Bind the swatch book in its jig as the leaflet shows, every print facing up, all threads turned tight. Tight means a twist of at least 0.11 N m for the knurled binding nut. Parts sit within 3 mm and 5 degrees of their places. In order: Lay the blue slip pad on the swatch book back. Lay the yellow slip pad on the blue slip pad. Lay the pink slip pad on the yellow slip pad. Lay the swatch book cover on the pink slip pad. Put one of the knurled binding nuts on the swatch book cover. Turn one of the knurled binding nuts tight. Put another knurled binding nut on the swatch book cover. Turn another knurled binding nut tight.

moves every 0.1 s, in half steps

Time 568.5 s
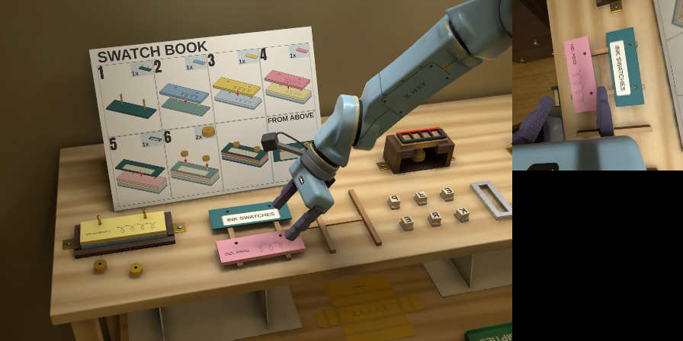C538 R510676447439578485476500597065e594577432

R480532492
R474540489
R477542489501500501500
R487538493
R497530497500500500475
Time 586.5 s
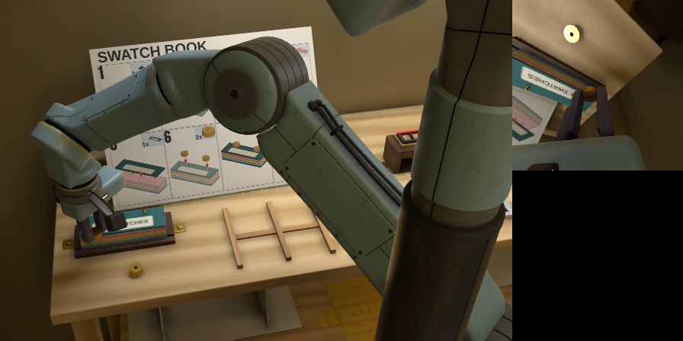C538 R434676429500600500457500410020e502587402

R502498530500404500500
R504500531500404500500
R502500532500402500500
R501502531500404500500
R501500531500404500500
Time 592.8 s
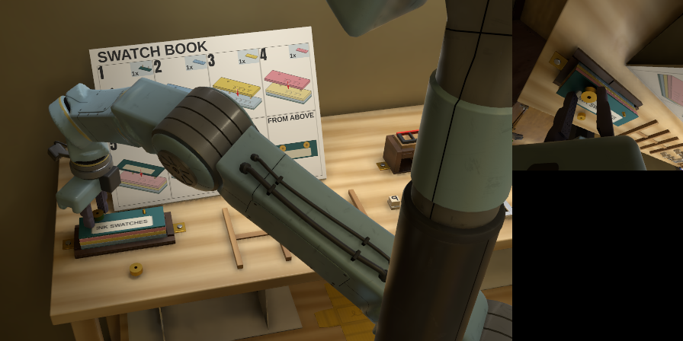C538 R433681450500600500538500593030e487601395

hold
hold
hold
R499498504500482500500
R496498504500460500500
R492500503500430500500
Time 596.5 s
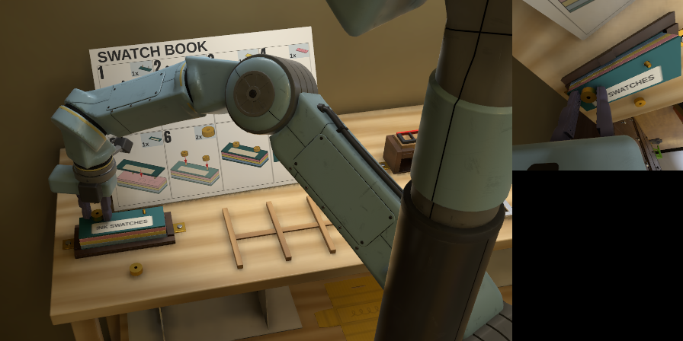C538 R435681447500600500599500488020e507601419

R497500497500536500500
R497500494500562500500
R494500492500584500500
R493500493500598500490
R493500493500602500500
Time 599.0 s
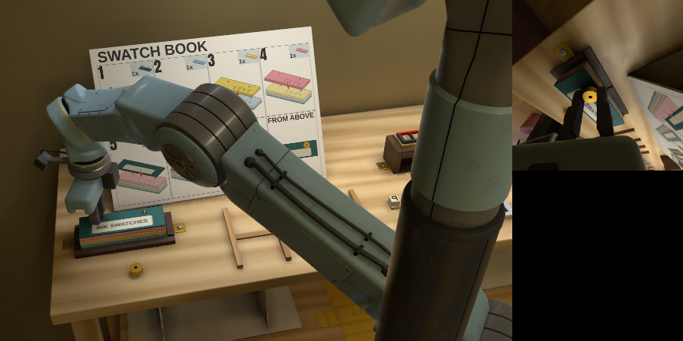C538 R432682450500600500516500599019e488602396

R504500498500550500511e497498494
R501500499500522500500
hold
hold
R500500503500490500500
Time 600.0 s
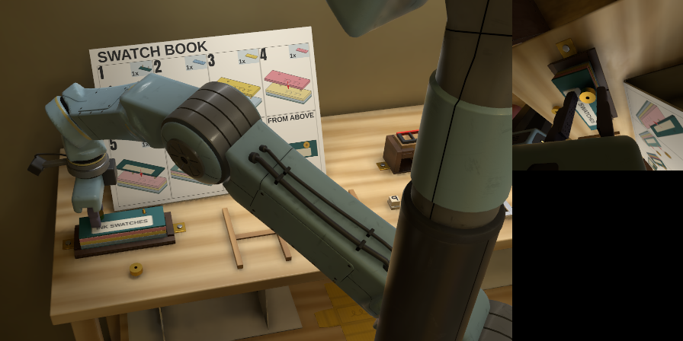C538 R431682451500600500488500599030e489602400

R489500495500388500500
R488500492501388499500
R491500489501390499500
R494498486500388500500
R497500489500390500500
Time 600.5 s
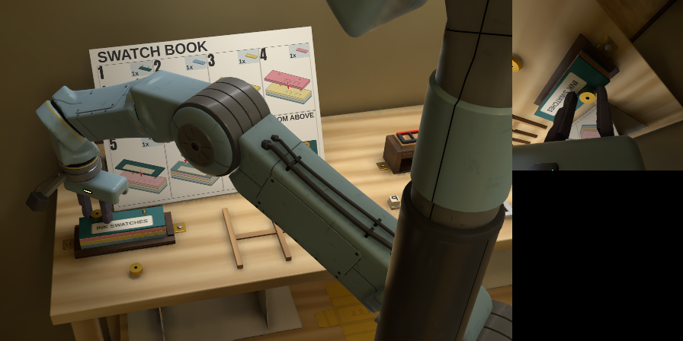C538 R429682448500600500404500529030e492602404

R498500487500388500500
R501500484500388500500
R507500487500388500500
R508500488501388501500
R510500490501390501500
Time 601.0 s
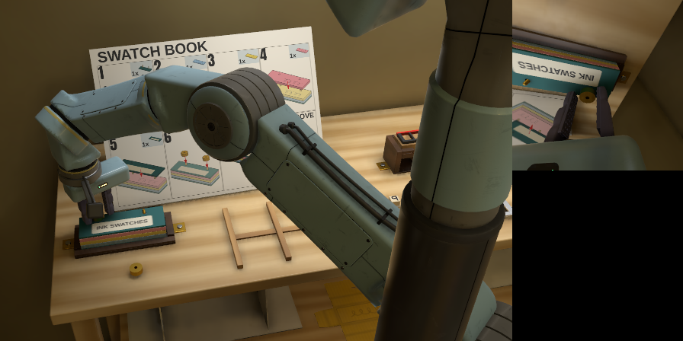C538 R430682445500600500429499430030e497600408

R513498493501390499500
R513500495501390499500
R513500498500392500500
R513500501500392500500e526500528
R513502504500392500500
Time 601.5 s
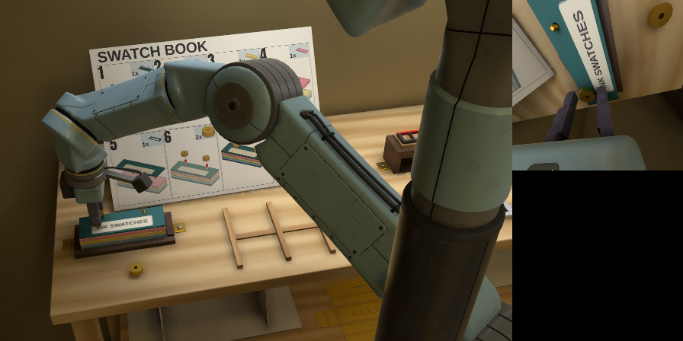C538 R433681444500600500524500403030e502599413

R513502507500396500500
R510500507500398500500
R509500508500398500500
R503500511500402500500
R500500511500410500500
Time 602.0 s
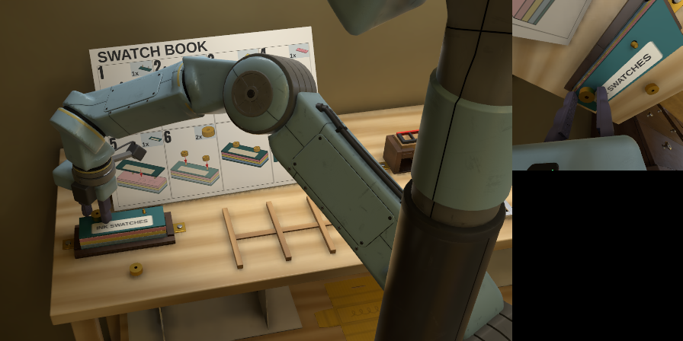C538 R435681446500600500594500465030e507601419

R499500507500444500500
hold
R501500501500498500500
hold
R500500500500500500483
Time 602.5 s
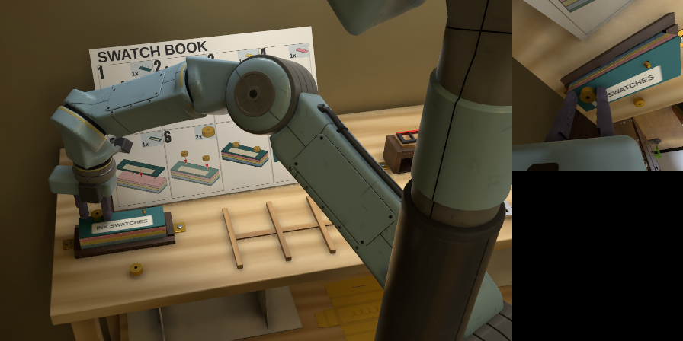C538 R435682447501600500599499489030e507602420

R499500501500504500500
R497500500499512501500
R497500497499536501500
R496500496500562500500
R496500493500584500500
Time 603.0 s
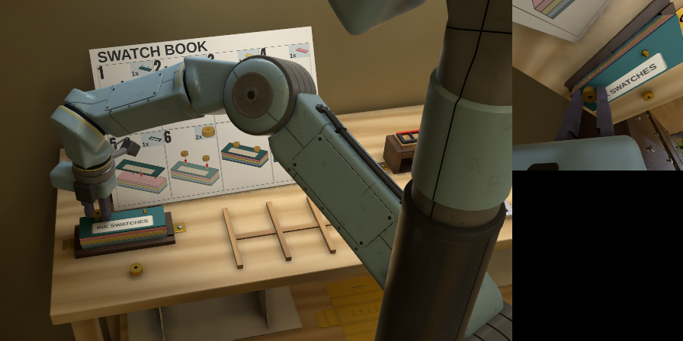C538 R435682446500600499593500464021e506601419

R496500493500598500490
R494500494500602500500
R491500495500600500500e487498485
R490500496500602500500
R491500497500604500500
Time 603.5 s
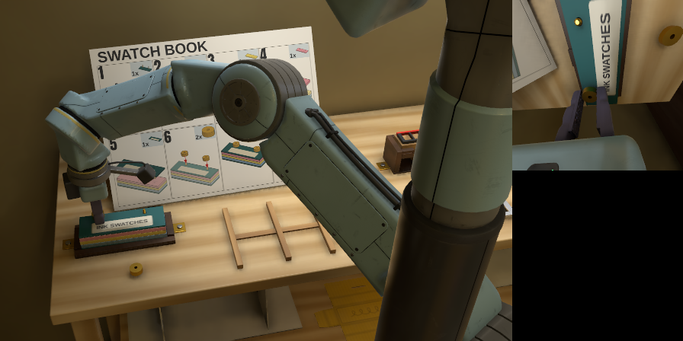C538 R433682445499600500525500403020e503600414

R490500499500606500500
R490500502499606499500
R492500503499608499500
R493500504500608500500
R493500507500610500500
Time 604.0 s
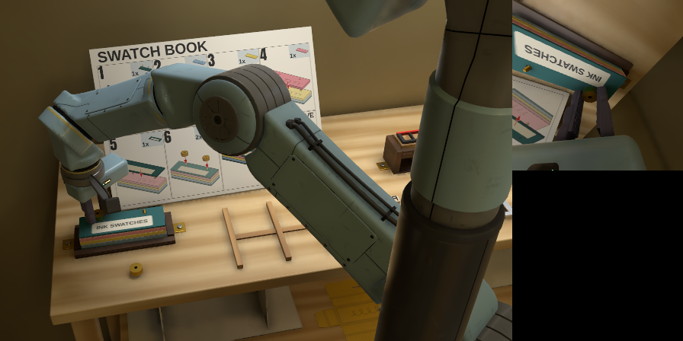C538 R430682445500600500430500428020e497600408

R495500509499610501500
R497500509499612501500
R499500510499612499500
R502500510499610499500
R503500508500612500500
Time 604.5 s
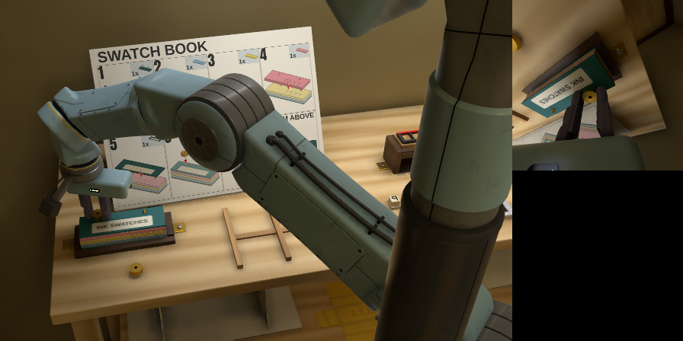C538 R430682448500600500403500525020e493602404

R504500507500612500500e493500490
R504500507499612501500e493500490
R507500507499612501500
R509500503500610500500
R510500501500612500500
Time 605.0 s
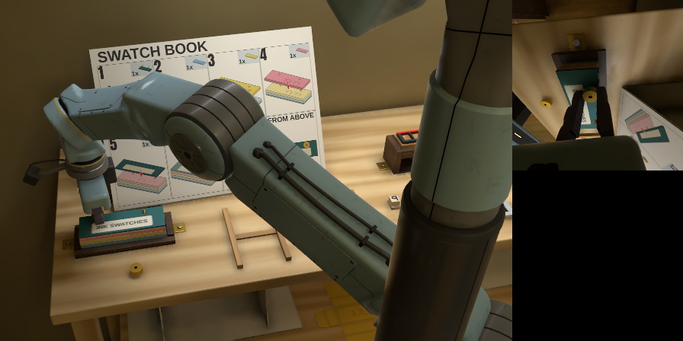C538 R431682450500600500474500597019e490602400

R508500500500604500500
R506500500500580500500
R504500498500552500510
R503500500500524500500
hold
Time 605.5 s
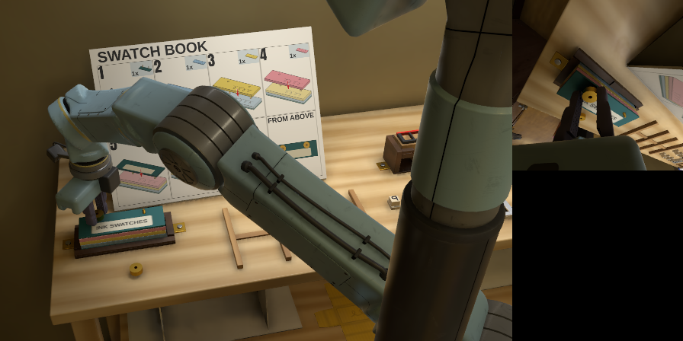C538 R433682450500600500538500593027e487601395

R500500500
R500500503500492500500
R499500507500476500500
R497500509500450500500
R492500503500416500500
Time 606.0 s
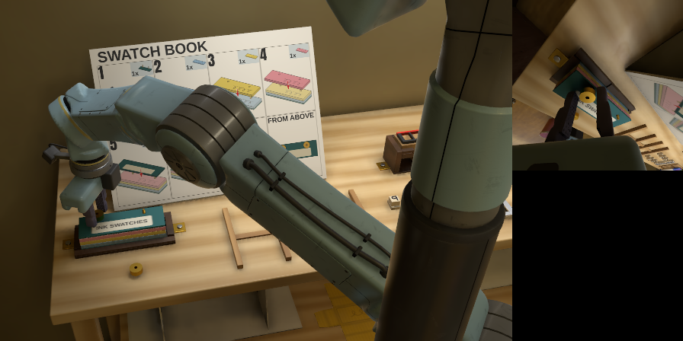C538 R433682451500600500519500598029e488602397

R487500499500396500500
R487500499500390500500
R489500495500388500500
R488500492500388500500
R490498490501388501500
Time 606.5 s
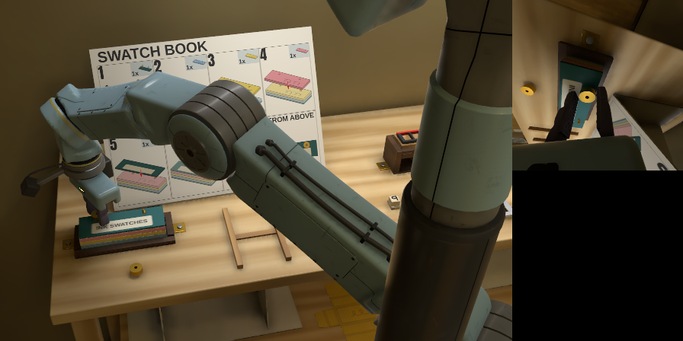C538 R429682450500600500426500567030e491603403

R494500489501388501500
R497500486501388499500
R500500486501388499500
R501500484500388500500
R505500489500390500500
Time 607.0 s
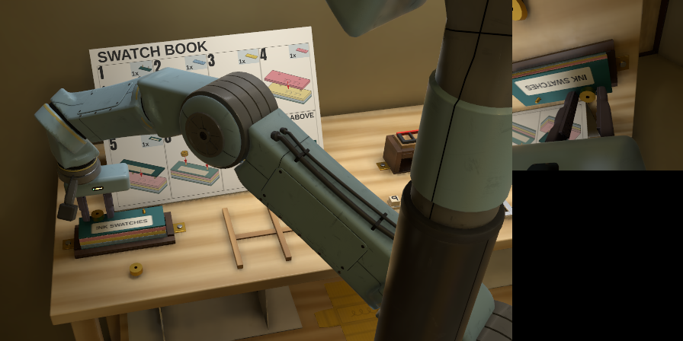C538 R429682446500600500406500467030e494601406

R507500490500390500500e522492521
R510500490500388500500e523492522
R513500493501388501500e523490519
R514500494503392500500e523492519
R514498497501392499500e522496521
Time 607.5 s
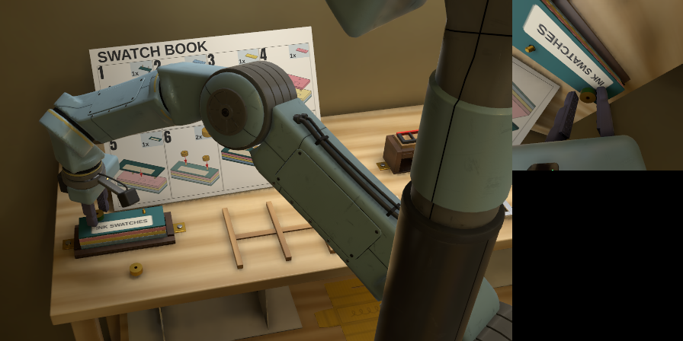C538 R432682444500600500481500402029e500599411

R513500501500392500500
R513502504500394500500
R511500505500394500500
R510500507500396500500
R510500510500398500500
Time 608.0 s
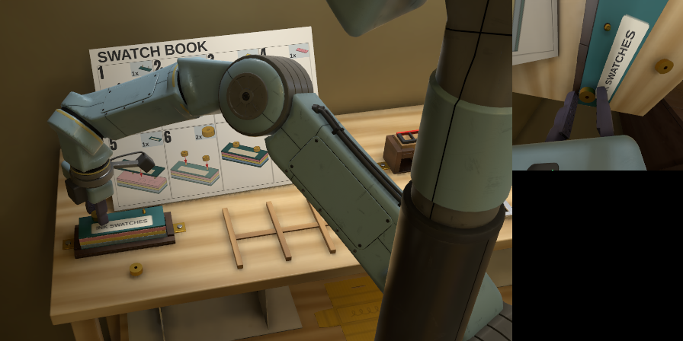C538 R435682445500600500573500432029e506600417

R505500510500402500500
R500500511500406500500
R499502507500440500500
hold
hold
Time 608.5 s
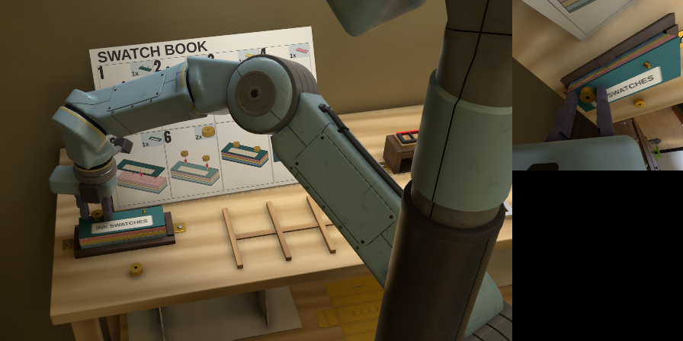C538 R435682447500600500599500489029e507602420

hold
R497498500500504500484
R496498502500512500500
R496500499500536500500
R496500496500562500500
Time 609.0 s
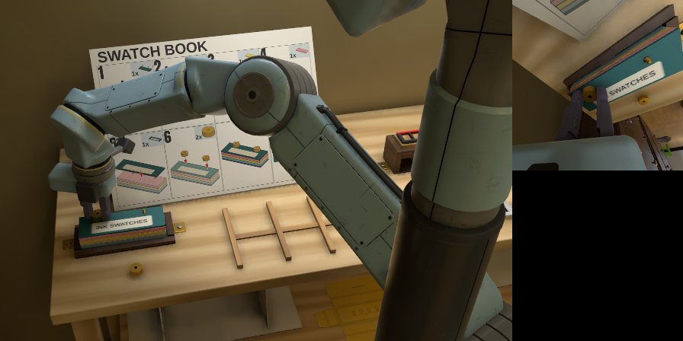C538 R435681447500600500597500476021e507602419

R496500493500584500500
R494500492500596500500
R493500493500600500490
R491500495500602500500
R491500497500604500500e487500488
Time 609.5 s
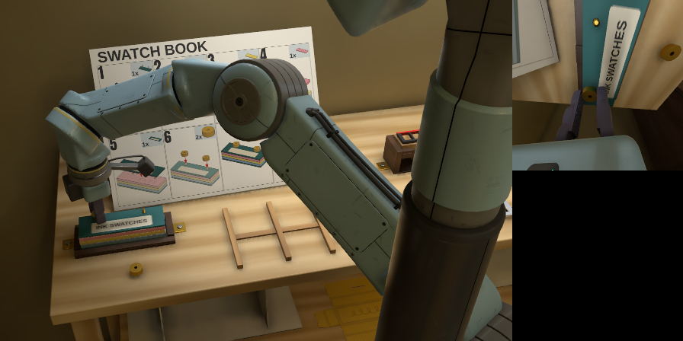C538 R433681445500600500552500415020e503600414

R491500497500606500500
R490500499499606501500
R490500502500606500500
R492500503499606499500
R493500504500610500500
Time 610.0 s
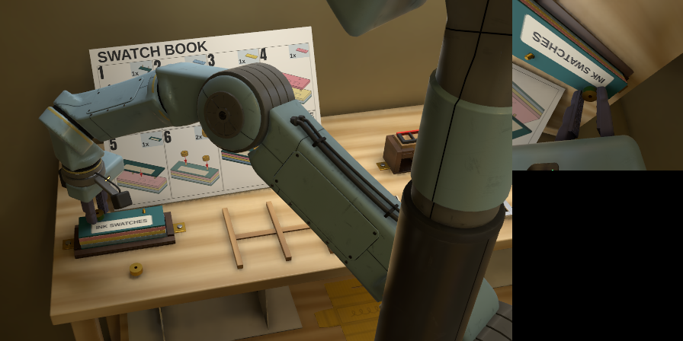C538 R431681445500600500456500410020e498600410

R493500507500610500500
R495500509499610501500
R496500510499612501500
R499500510500612500500
R500500508499614499500
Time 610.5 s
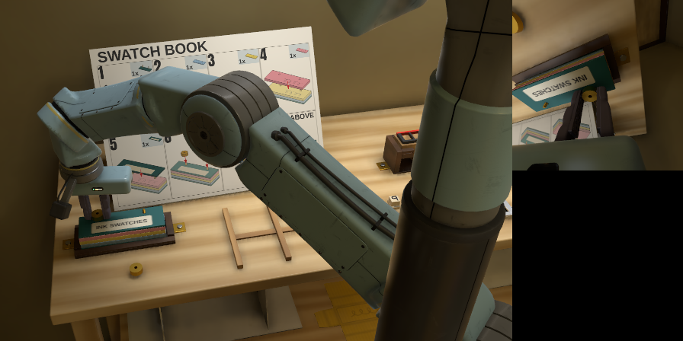C538 R429682448500600501400500505020e494601405

R503500508499610501500
R504500507499610501500
R506500506500610500500
R507500507500614500500
R507500504499614501500
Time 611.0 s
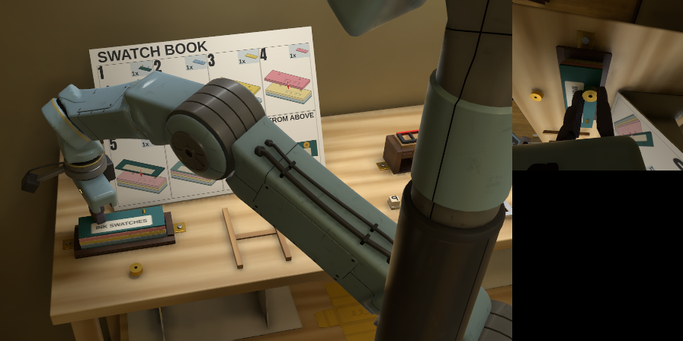C538 R431682450500600500455500589019e490602400

R509500503499610501500
R508500500500602500500e493496485
R506500500500580500500
R504500498499554501510
R501500499500524500500
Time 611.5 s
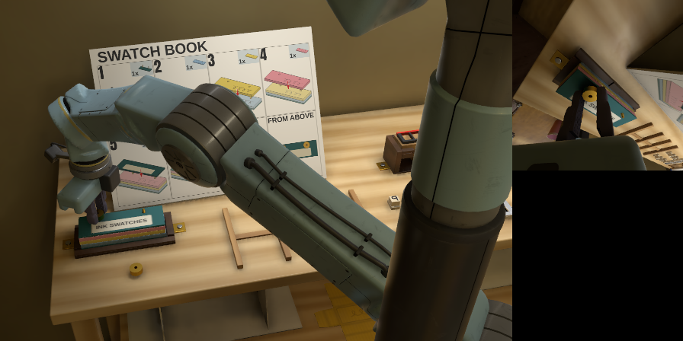C538 R433682450500600500535500594021e488601396

hold
hold
R499502501500492500500
R499502507500476500500
R497500509500450500500
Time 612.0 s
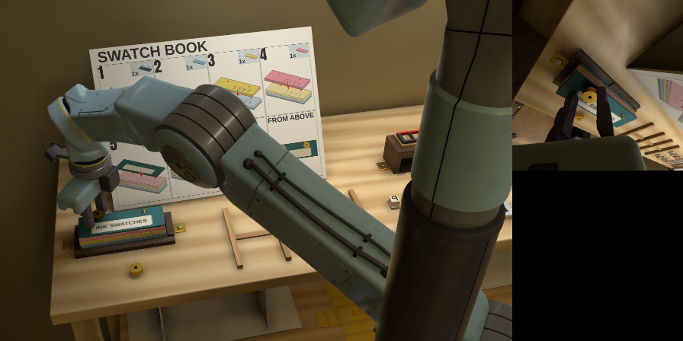C538 R433682450500600500533500594030e488602397

R493500504500418500500
R489500500500396500500
R486500498500388500500
R489500495500390500500
R488500492501388499500
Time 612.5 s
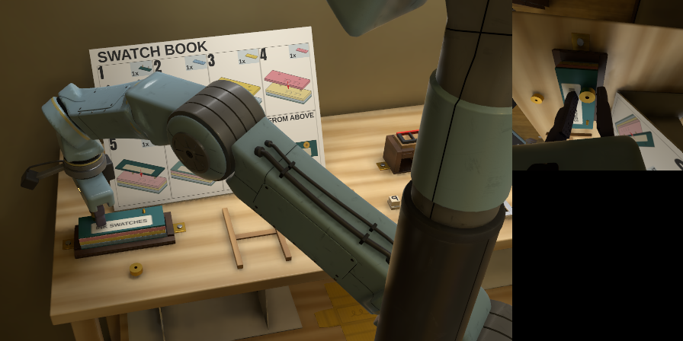C538 R430682450500600500441500581029e491603402

R493498490501388499500
R493500487500388500500
R495500487500388500500
R500500486500388500500
R502498486500390500500
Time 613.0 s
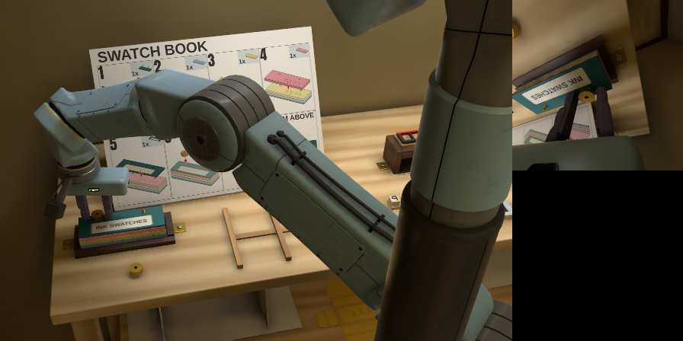C538 R428682447500600500401500488029e494602406

R505500489500390500500
R507502487500388500500
R510500490501388501500
R513500493501388501500
R513500495501392499500
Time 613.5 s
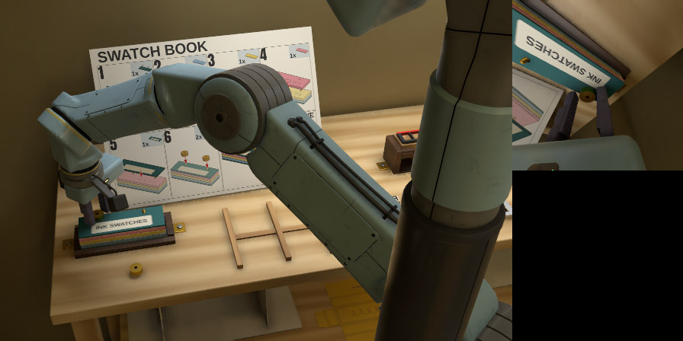C538 R431682444500600500461500408029e499600410

R513500498501392499500
R514500500500394500500e525498526
R513500504500394500500e526502528
R511500505500394500500
R510500507500396500500
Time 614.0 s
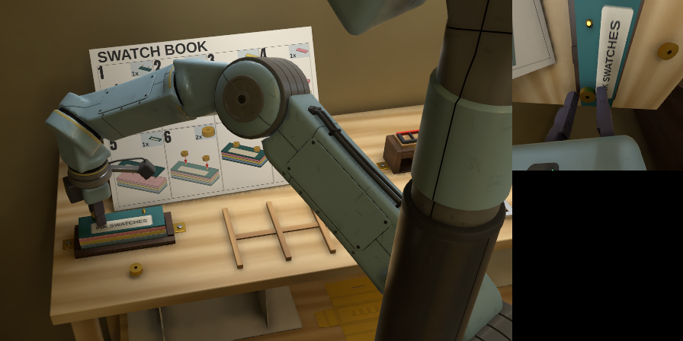C538 R434682444500600500559500419029e505600416

R510500510500400500500
R505500510500402500500
R500500511500406500500
R499500507500440500500
R499500504500478500500
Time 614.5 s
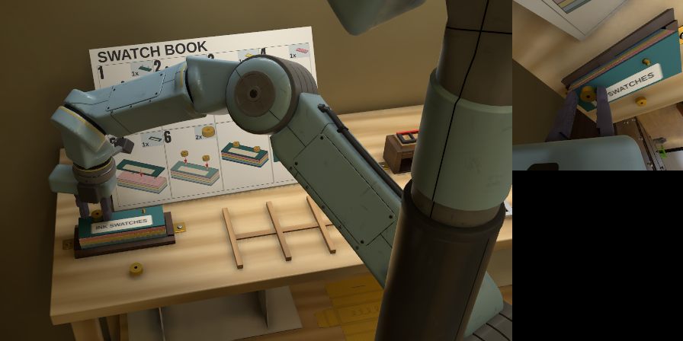C538 R435682447500600500599500488029e507602420

hold
hold
R500502500500504500484
R499502499500512500500
R497500497499536501500
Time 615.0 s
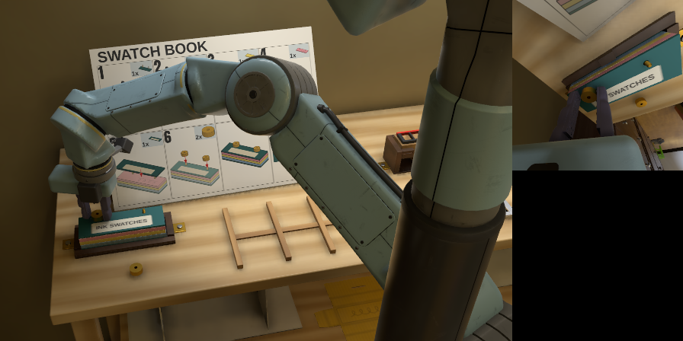C538 R435682447500600500599500485021e507602420

R497500494499562501500
R496500493500584500500
R494500492500596500500
R493500493500600500500
R491500495500604500500e485498486
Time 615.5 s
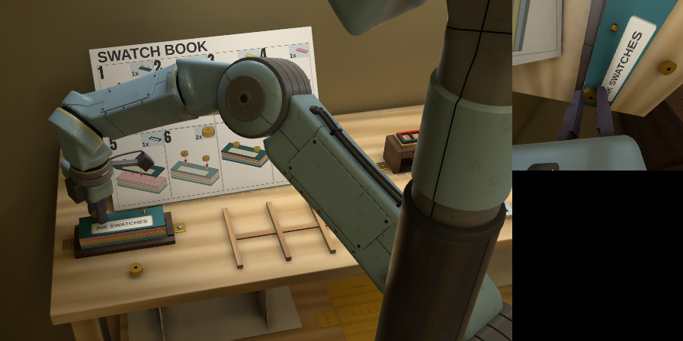C538 R434682445500600500560500420020e504600416

R491500497500604500490
R490500499500606500500
R489500500500604500500
R489500503499606501500
R490500505499606501500
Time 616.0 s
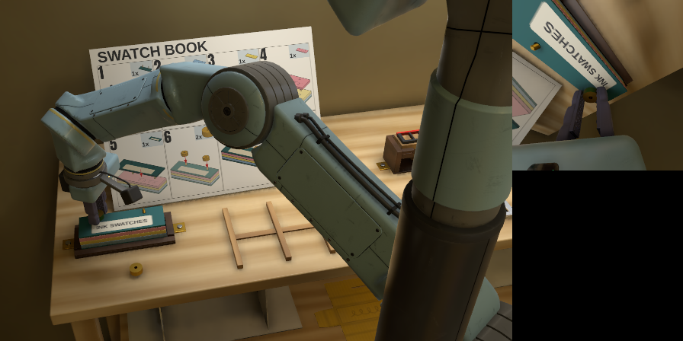C538 R432682445500600500475500403019e500600411

R490500505500608500500
R492500506500612500500
R495500509499612501500
R496500510499612501500
R499500510499612501500
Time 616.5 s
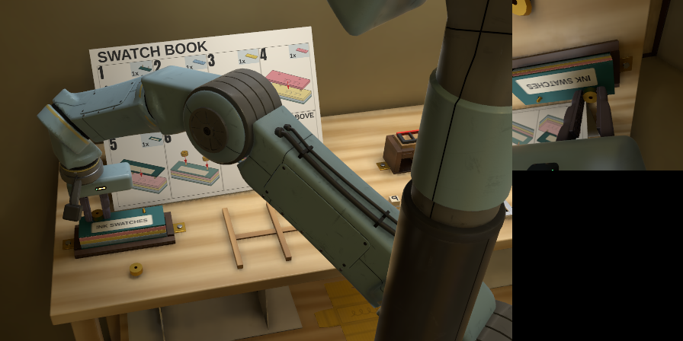C538 R430682447500600500401500484019e494601406

R500500511499610501500
R502500510499612501500
R505500510500612500500
R506500508500612500500
R509500505499612501500
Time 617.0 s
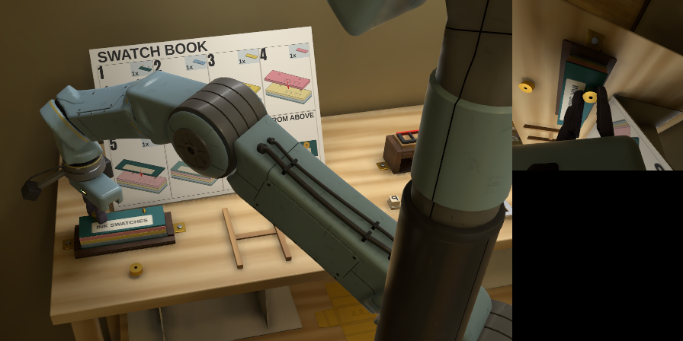C538 R430682449500600500437500578019e490602401

R510500504499612501500e494496489
R510500501500612500500
R507500501500602500500
R507500498499580501500
R506500500499552501511
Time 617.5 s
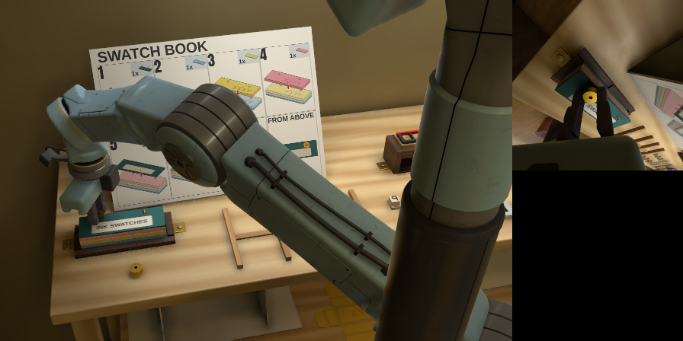C538 R433682450500600500527500596019e488602397

R503500500500524500500
R500500500500506500500
hold
R499500501500492500500
R499500504500476500500
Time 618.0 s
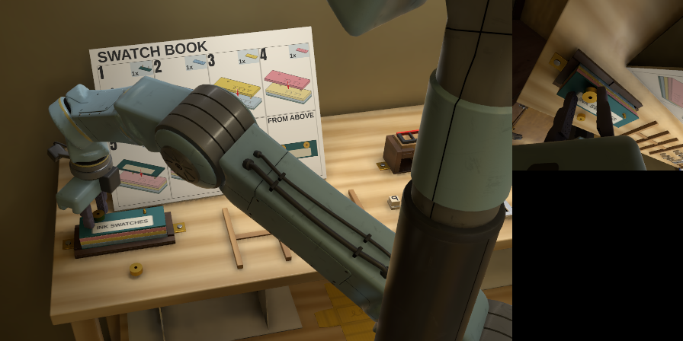C538 R433682450500600500537500593030e488602396

R496500507500450500500
R492500506500418500500
R489500500500396500500
R489500497500390500500
R489500495501388499500
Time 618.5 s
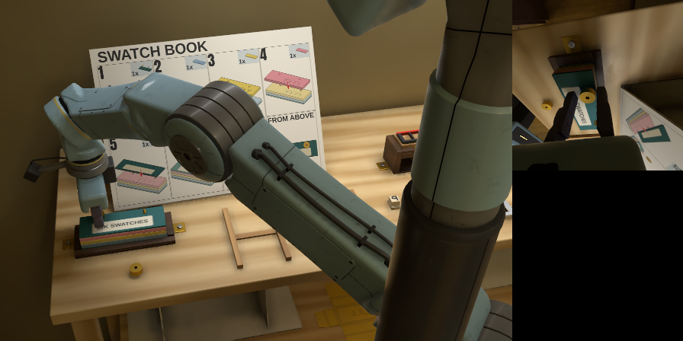C538 R431682451500600500460500592030e490603401

R488500492501390499500
R491500489500388500500
R494500489500390500500
R495500487500390500500
R498500484500390500500
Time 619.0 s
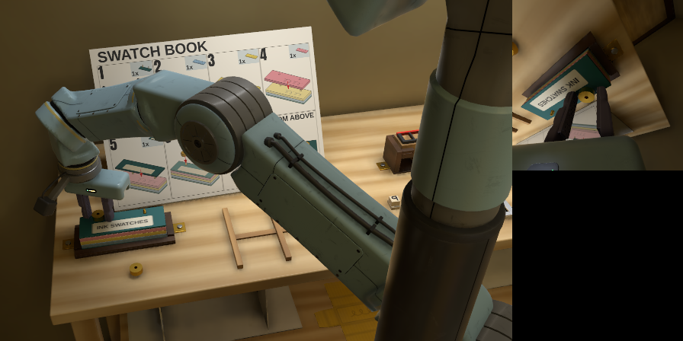C538 R428682448500600500400500510030e493603405

R503500489501390501500
R507498490501394501500
R508500491500402500500
R506500494501438499500
R503500500
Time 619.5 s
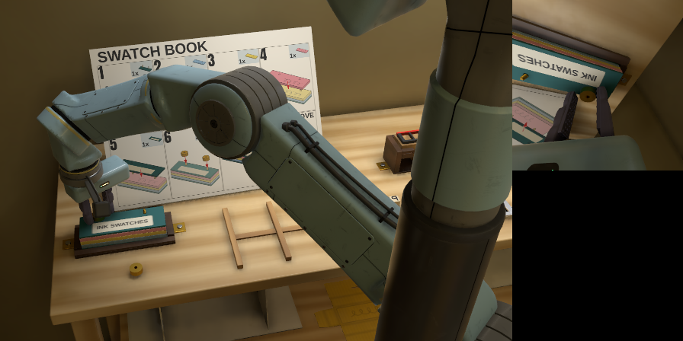C538 R430682445500600500429500429030e497600408

R500500500500498500500
hold
R500500500500500500483
R503500500500504500500
R504500501500510500500
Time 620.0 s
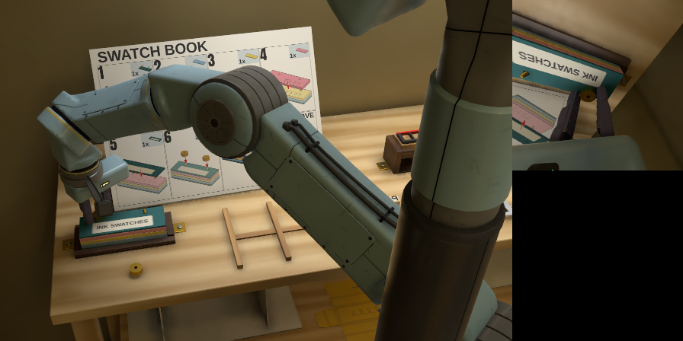C538 R430682445500600500430500429022e497600408

R502500504499532499500
R497500506499560499500
R496500507500586500500e491506495
R497500509500604500490e491504492
R499500510499610501500
